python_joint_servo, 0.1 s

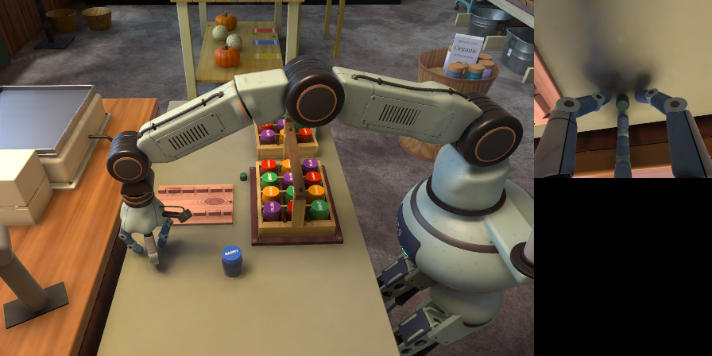R joints -7 59 47 -1 65 -43, 660 81 21, 1 1 -100, 64 77 1, 39, tips 0 -27 147, 24 14 147, -24 14 147. Torso joints 268. Base. Camera 436 700 715, -4 -78 -63, -100 4 1
arm.servo_j([-0.117, 1.034, 0.822, -0.012, 1.135, -0.758])
arm.gripper.move(0.039)
arm.move_thumb(0.000, -0.027, 0.147)
arm.move_index(0.024, 0.014, 0.147)
arm.move_middle(-0.024, 0.014, 0.147)
torso.move(0.268)
base.move(0.000, 0.000, 0.000)

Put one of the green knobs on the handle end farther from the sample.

arm.servo_j([-0.116, 1.039, 0.825, -0.012, 1.126, -0.757])
arm.gripper.move(0.031)
arm.move_thumb(0.000, -0.024, 0.146)
arm.move_index(0.021, 0.012, 0.146)
arm.move_middle(-0.020, 0.012, 0.146)
